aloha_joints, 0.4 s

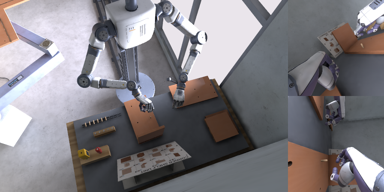R joints 24 42 -62 112 -28 -50 30, 556 -150 100, 70 -33 -63, 62 73 30, 7, tips 17 31 106, 18 63 108, 6 43 74, -10 40 66, -21 39 59. L joints 46 40 -82 90 -32 -11 98, 593 57 66, 37 -41 -83, -67 50 -55, 0, tips 21 -44 81, 18 -48 124, 6 -43 74, -11 -41 66, -22 -39 60. Torso joints 833. Base. Camera 981 -389 1412, -38 20 -90, 45 89 0
[0.809, 0.701, -1.425, 1.572, -0.565, -0.192, 1.705, 0.00, 0.021, -0.044, 0.081, 0.018, -0.048, 0.124, 0.006, -0.043, 0.074, -0.011, -0.041, 0.066, -0.022, -0.039, 0.060, 0.428, 0.732, -1.083, 1.961, -0.484, -0.881, 0.516, 0.08, 0.017, 0.031, 0.106, 0.018, 0.063, 0.108, 0.006, 0.043, 0.074, -0.010, 0.040, 0.066, -0.021, 0.039, 0.059, 0.833, 0.000, 0.000, 0.000]

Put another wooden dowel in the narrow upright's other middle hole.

[0.863, 0.592, -1.513, 1.566, -0.505, -0.311, 1.676, 0.00, 0.021, -0.044, 0.081, 0.018, -0.047, 0.125, 0.006, -0.044, 0.074, -0.011, -0.041, 0.066, -0.023, -0.039, 0.060, 0.080, 0.657, -0.816, 1.980, -0.945, -1.120, 1.214, 0.08, 0.018, 0.031, 0.106, 0.018, 0.063, 0.107, 0.006, 0.044, 0.073, -0.010, 0.040, 0.065, -0.021, 0.039, 0.059, 0.833, 0.000, 0.000, 0.000]
